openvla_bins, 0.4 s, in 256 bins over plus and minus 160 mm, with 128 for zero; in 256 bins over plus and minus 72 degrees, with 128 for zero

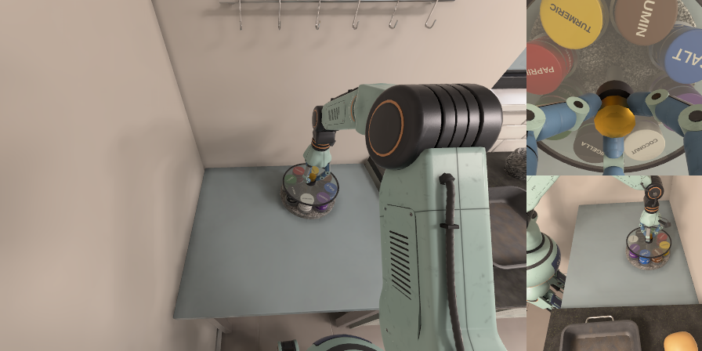R 186 4 768, 0 68 74, 28 71 -65, 25, tips 0 -20 146, 18 10 147, -18 10 146. Base. Camera 692, 0 -68 -74

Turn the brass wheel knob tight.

128 128 128 128 127 127 50 128 117 132 142 136 135 115 135 134 128 128 128
